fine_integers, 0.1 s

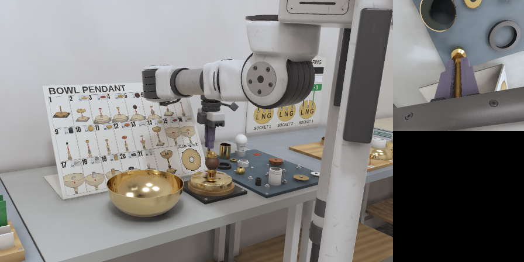R 498 -548 60, -1 1 -100, -70 71 1, 9. Base. Camera 179 738 425, 27 -93 -23, -96 -28 4
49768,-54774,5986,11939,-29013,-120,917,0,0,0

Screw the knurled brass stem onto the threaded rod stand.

49768,-54776,6545,11942,-29015,-106,0,0,0,0
